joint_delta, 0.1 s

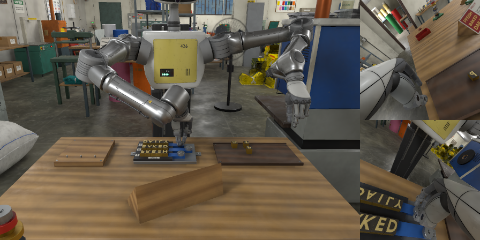R joints 80 37 -92 78 -50 77 70, 515 -34 37, -2 1 -100, -90 44 2, 15, tips 16 35 134, 28 64 135, 7 68 135, -11 47 60. L joints 80 91 -96 126 51 -43 68, 604 372 132, 0 -1 -100, -100 9 0, 14, tips 15 -29 134, 16 -73 136, 7 -47 80, -11 -43 71. Torso joints 656. Base. Camera 1478 -184 478, -93 14 -34, 15 99 0

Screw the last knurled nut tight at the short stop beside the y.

R499504501504502492512485t505538481i495483493m499481491r500500500 Lt500500500i500500500m500500500r500500500 B500500500
